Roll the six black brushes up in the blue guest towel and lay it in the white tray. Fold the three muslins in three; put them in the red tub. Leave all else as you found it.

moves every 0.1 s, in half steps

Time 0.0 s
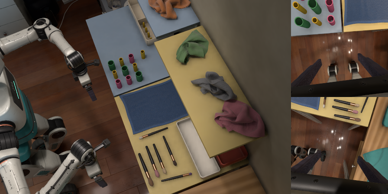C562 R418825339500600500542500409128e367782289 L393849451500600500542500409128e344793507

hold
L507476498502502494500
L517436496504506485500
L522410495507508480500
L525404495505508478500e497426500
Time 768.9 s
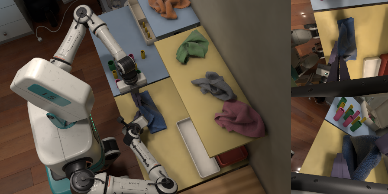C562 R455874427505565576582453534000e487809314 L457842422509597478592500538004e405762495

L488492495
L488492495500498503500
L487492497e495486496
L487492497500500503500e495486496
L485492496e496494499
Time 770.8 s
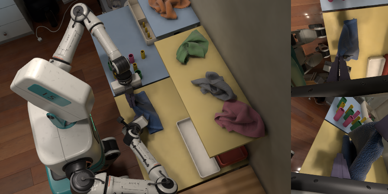C562 R455874427505565576582453534000e487809314 L450838420506597478592503539004e403759494

L493506496
L490508497500500503500
L488510495
L484514494499500504500
L482518493499500504500
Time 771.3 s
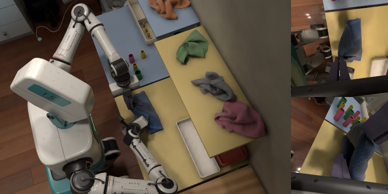C562 R454874427505565576582453534000e487809314 L447841418504598478592505539004e403759494

L482518493499500504500
L482520493499500504500
L481524494499500504500
L481528494498500506500
L483528496496500507500
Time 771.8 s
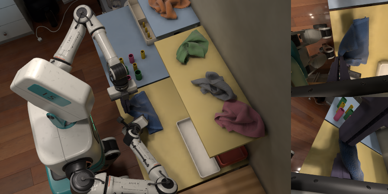C562 R454874427505565576582453534000e487809314 L442847417500597477592509539004e405762495

L485528496498500506500
L485528496498500506500
L488526495
L490526497497500503500e507506498
L491524498497500503500e506508500
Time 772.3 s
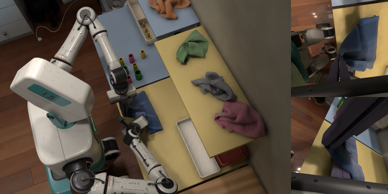C562 R455874427506565576582453534000e487809314 L439855416496597475591514539004e407766495

L494522498
L496518499500500503500
L497514500
L498510499
L498506499499500502500
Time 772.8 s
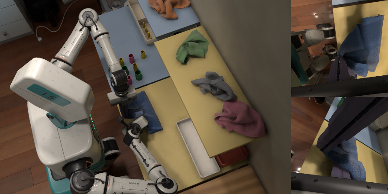C562 R454874427506565576582453534000e487809314 L438859415495597475591515539004e408768495

hold
hold
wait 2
L502502501
L503504503
L506508502500500500500
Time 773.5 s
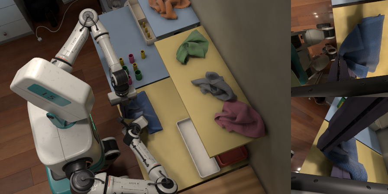C562 R454874427506565576582453534000e487809314 L438859416495597475591515539004e408768495

L509510502501500498500
L509510502
L509510502
R500500497 L507508504
R501500496 L504506501500500500500
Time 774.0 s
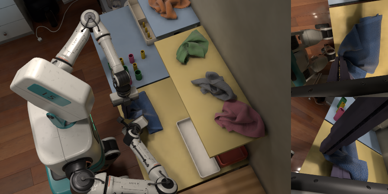C562 R455874427506564576582453534000e487809313 L441862416496597475591514539004e410770494

R501500490 L502502501
R502498486
R503498481 L500500500
R503498479 L500500500500500500500
R505500473
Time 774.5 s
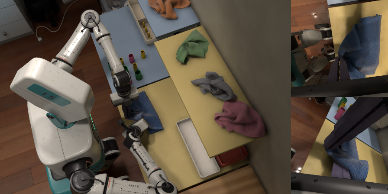C562 R455874423506565576582453534000e487809309 L441862416496597475591514539004e410770494

R506498468
R509498465
R510498464
R511498462e497482461
R512496461499500502500
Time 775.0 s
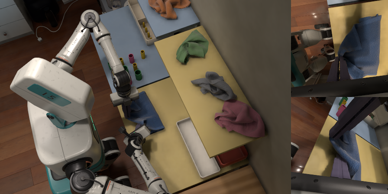C562 R458873413506564576582453534000e486806298 L441862416496597475591514539004e409770495

R511496459
R512494458499500504500
R515494458 L498502499
R517494459497500503500 L501506498
R515494460497500503500 L501510498
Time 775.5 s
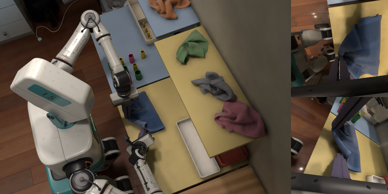C562 R461872402504566575583456534000e483799286 L441863416496597475591514539004e410770494

R514492462497500503500 L501512498
R513492464496500505500 L501516498
R514490465495502506500 L503520497
R514490468495502506500 L504522498e511504496
R512490471496500505500 L504522498
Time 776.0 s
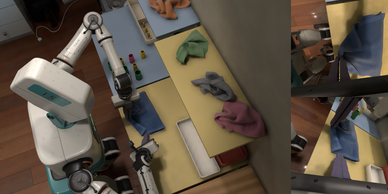C562 R465869392502568573585461535000e480789277 L441868416496597475591514539004e412772493

R511492475496500505500 L506522500
R508494478493500505500 L504524501
R507494482495500503500 L504522501
R505494488497500503500e494486495 L504520501
R505496491e493494489 L504516501
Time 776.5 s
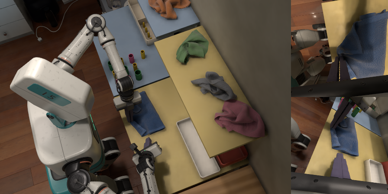C562 R467867387499571571586465536000e478781275 L443873416496597475591514539004e414775493

R502498494499500502500e495500493 L504514501
Re498500499 L504510501
R500500500
hold
hold
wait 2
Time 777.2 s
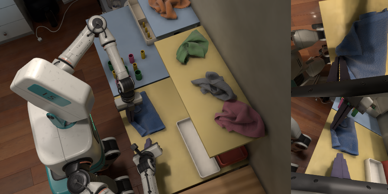C562 R468867386499571570587466536000e478781274 L444875416496597475591514539004e415777492

L500502500500500500510
L500502500500500500506
L499500502500500500512
hold
L500498500
L501494498
L501490498
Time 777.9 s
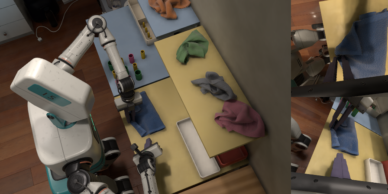C562 R468867386499571570587466536000e478781274 L444875416496597475591514539016e415776492

L504484498501500498500
L508480496501500498497
L511478496501500496496
L513482498501500496504
L518490500501500496500
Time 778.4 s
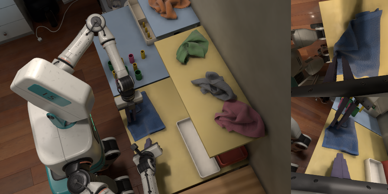C562 R468867386499571570587466536000e478781274 L446870415499597476592511539010e415774492

L526498504502500494500
L530506507504500493500e511494491
L529512509502500494490
L521516510502500494500
L511518509
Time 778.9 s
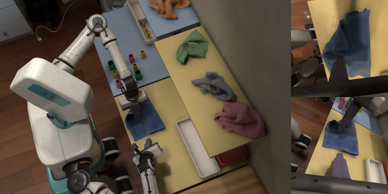C562 R468867386499571570587466536000e478781274 L453872417504598479592505539000e417773491

R502498501 L504518508501500498500
R504498501499502502510 L501516508501500498500
R506496505495502503507e507490511 L499512507
R508494506492500506510e510478522 L498510506
R511492509491500508500 L498506506
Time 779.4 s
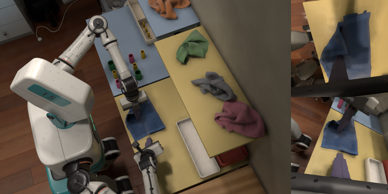C562 R469866387497573568588469536000e479778277 L453876419505598479592504539000e416776491

R514490512491502508515 L498500506
R514492514489502509500e515452544 L496500507
R515492516488502511518e513454550 L494500510
R517492517487502510500e511466546 L493500515
R516494519487502510525e511490530 L492500519
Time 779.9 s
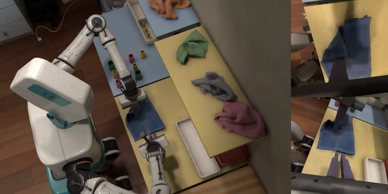C562 R473864391492580560591481538020e482766289 L452876422505598479592504539000e414775493

R516498519487502510500e512508526 L488500521
R513502519489500509506e512512526 L486500522
R510502522489500509500 L485502527
R509504521489502509505 L484500525
R507504519491502508500 L479500524
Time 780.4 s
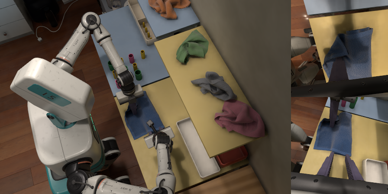C562 R476864396485585551592493538040e486769297 L448876428505598479592504539000e407776497

R506504518495500506503 L475500523500500503500e463518521
R505506515496500505500 L471502522498500506500e462520520
R504506514495500503500 L471502522498500506500e462514517
R504504508 L472500521498500506500e464508514
R502500504499500502500 L472500518498500506500e470502511
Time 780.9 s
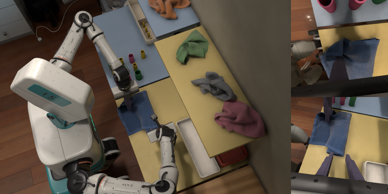C562 R478865400481587546592499538043e487771303 L441876434502597477592507539000e396779502

R500500503 L473500516e471504509
L476500516499500504500e471508509
L477500515499500504500e472514508
L481500510499500504500e474514509
L484500510499500504500
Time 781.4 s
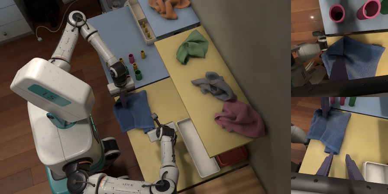C562 R478865400481586546592500539043e488771303 L434876438498597476592511539000e388782505

L488500508
L490502505500500503500
L495500503
hold
hold
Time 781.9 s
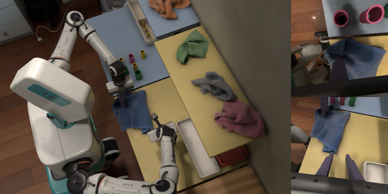C562 R478865400481586546592500538043e488771303 L432876439496597476591513539000e386782506

hold
hold
hold
hold
hold
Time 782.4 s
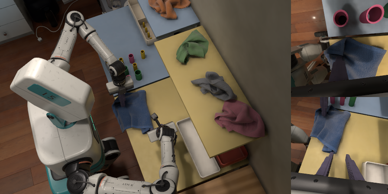C562 R478865400481586546592500538043e488771303 L432876439496597476591513539000e386782506

hold
hold
L498498499
L500494497
L503486497497500500500
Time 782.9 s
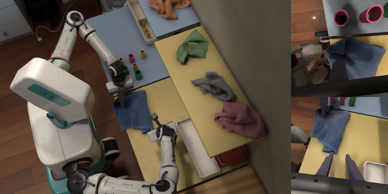C562 R478865400481586546592500538043e488771303 L432875439496597476591513539000e386782505

L504480495
L504476495498500499500
L501472496497500497500
L503466500494498498500
L503464505493498496500
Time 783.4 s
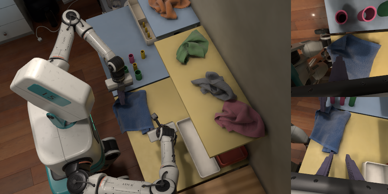C562 R478865400481586546592500538043e488771303 L433867438498596472591513539000e382780506

L507464514491498492500
L512464523491500489500
L514468530489500488500
L517470533490498487500
L517476533490498487500
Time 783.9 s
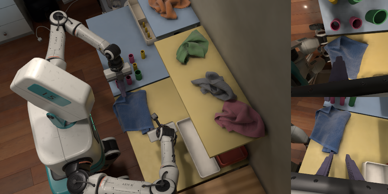C562 R478865400481586547592500538043e488771303 L437858446509592463592506539000e367782507

L517482530489498488500
L515488529491500489500
L514490527492500491500
L513492524492500491500
L512494520494500492500
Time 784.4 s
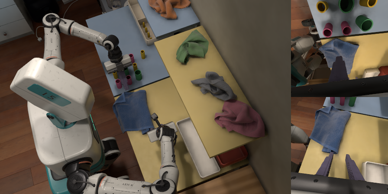C562 R478865400481586546592500538043e488771303 L441855453518588455592501539000e358785506

L508498515497500495500
L505500507497500497500
hold
hold
L500500500
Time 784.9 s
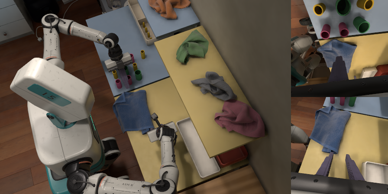C562 R478865400481586546592500538043e488771303 L441855454520586454592500539000e357785506

hold
hold
hold
R498498499
R493496499499500502494
R487492500497502500500
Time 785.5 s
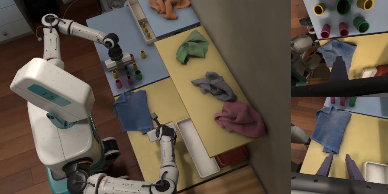C562 R477864400481587546592500538043e488771303 L441855454519587454592500539000e357785506

R480488499497502500487
R474484499497502500500
R469484500497502503478
R463486503496502502500
R459488505496504502493e492466528
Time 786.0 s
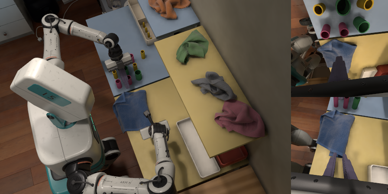C562 R468861401481588544593502536014e487765305 L441855454519587454592500539000e357785506

R454492508494504500500e492464538
R450498513494504500494e495476540
R445506519494504500500e496478551
R441508523494504500494e491472566
R442510525494504500500e485468574
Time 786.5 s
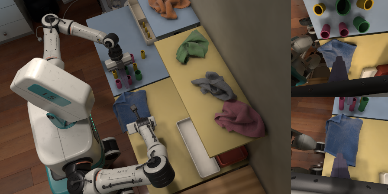C562 R454861405483590540595504532000e484757319 L441854454519587454592500539000e357785506

R448514524494504500500e481474575
R455518522494502500500
R463522521496502499500
R473530519495502496500
R479540516495502496500
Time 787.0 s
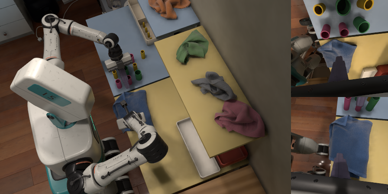C562 R444867410485592536595504530000e479753338 L441855454519587454592500539000e357785506

R488542511497502497500
R496536505500502497500e497518531
R499528502e500518518
R499524502501500498500e505518510
R500518500501500498500e506518505
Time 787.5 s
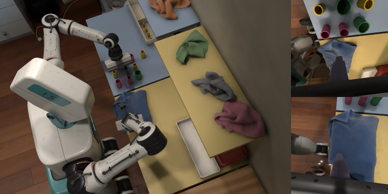C562 R442876412487593535596502529000e479758346 L441855455519587454592500539000e357785506

R501510498e504510501
hold
R503506497498498499500
R504506493498496499500
R505504488500496500500
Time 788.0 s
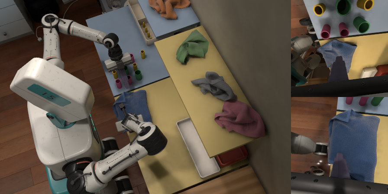C562 R442877411487593535595502531000e479758346 L441855455520586454592500539000e357785506

R504504485500494500500
R506504484498492499500e507506485
R506504481498492499500e512508479
R505504478500490500500e511506478
R507504477499488502500e508506481
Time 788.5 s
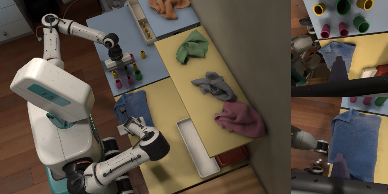C562 R444877407484592535592501538000e481759341 L441855454520586454592500539000e357785506

R507504477497488500500e509504477
R507504477498490499500e509506477
R505504475498490499500e509508477
R505504475499488502500e511508475
R505504478499488502500e511510475
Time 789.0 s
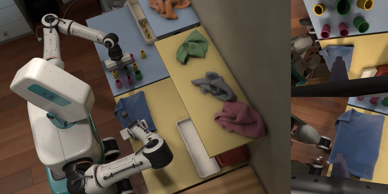C562 R445877402480592533588502547000e483760335 L441854454520586454592500539000e357785506

R507506480498490499500e511512475
R506506481498492499500e509514477 L500500500
R504504483497494500500e509516477
R503504484497494500500e508518481
R502506488e507516485
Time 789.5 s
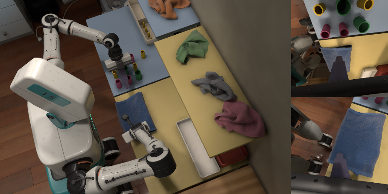C562 R446877399479592532585501553000e486764328 L441854454520586454592500539000e357785506

Re507516485
R500504494497498500500
hold
hold
R500506494500500500500
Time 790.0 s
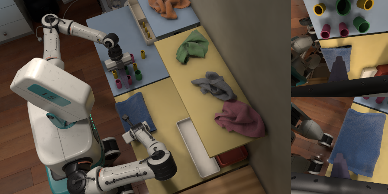C562 R446877398479593531584501554000e487765326 L441854454520586454592500539000e357785506

hold
hold
hold
hold
hold
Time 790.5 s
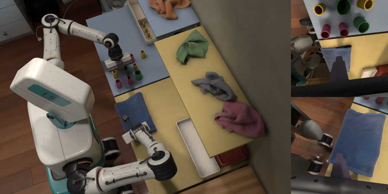C562 R446877398479592532584501554000e487765326 L441854455520586454592500539000e357785506

hold
hold
hold
hold
hold
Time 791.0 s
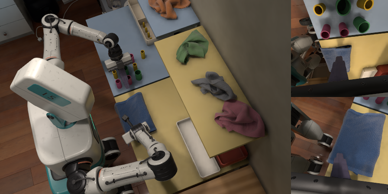C562 R446877398479592532584501554000e487765326 L441854454520586454592500539000e357785506

hold
hold
hold
hold
hold
